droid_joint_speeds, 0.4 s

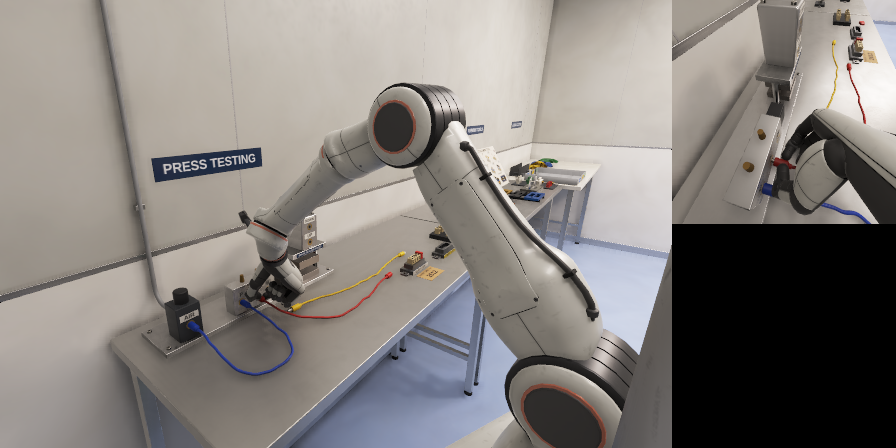R joints -18 33 95 -45 38 119, 757 172 39, 34 44 -83, 32 -89 -34, 0, tips 24 52 155, 26 82 157, 9 61 96, -14 58 86, -30 57 77. Torso joints 498. Base. Camera -102 382 529, 85 -44 -30, -46 -89 -1

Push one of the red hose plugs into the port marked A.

[-0.01, 0.04, -0.07, 0.01, 0.03, -0.03, 1.00, 0.005, 0.028, -0.020, 0.008, -0.026, -0.021, 0.000, 0.002, -0.011, -0.002, 0.002, -0.009, -0.001, 0.004, -0.010, 0.000, 0.000, 0.000, 0.000]
